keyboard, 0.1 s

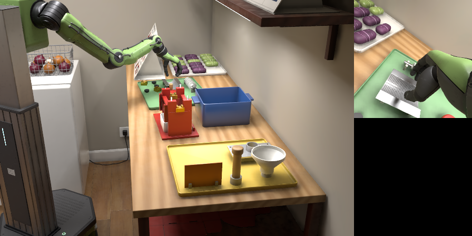R -31 679 2153, -1 100 7, 98 -1 22, 38, tips 15 19 125, 21 77 127, 4 68 123, -13 71 121. Base. Camera 763, 0 40 91, 100 1 0

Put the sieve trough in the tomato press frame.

> z26 thumb 0 -8 -1 index -2 7 -1 middle 1 -4 -14 ring 1 -8 -20
